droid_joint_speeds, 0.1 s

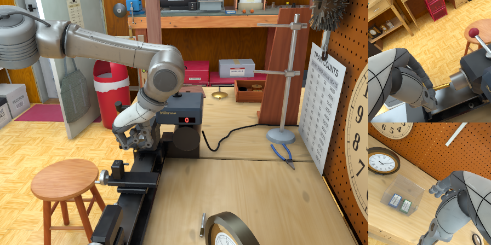R joints 116 37 -65 100 -95 99 -92, 483 68 1163, 0 0 -100, 100 0 0, 104, tips 9 -10 133, 25 112 135, 7 113 135, -11 113 131. L joints 85 84 -103 62 -74 107 1, 506 620 923, 9 15 -99, 98 14 11, 0, tips 18 -42 122, 19 -60 123, 7 -49 68, -11 -47 60. Torso joints 626. Camera 739 -9 1328, -16 88 -45, 99 16 -3

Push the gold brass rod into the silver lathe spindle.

[0.00, 0.00, 0.00, 0.00, 0.00, 0.00, 0.00, 0.00, 0.000, 0.000, 0.000, 0.000, 0.000, 0.000, 0.000, 0.000, 0.000, 0.000, 0.000, 0.000, -0.03, -0.01, 0.01, -0.08, 0.06, 0.02, -0.04, 1.00, 0.000, 0.000, 0.000, 0.000, 0.000, 0.000, 0.000, 0.000, 0.000, 0.000, 0.000, 0.000, 0.000]
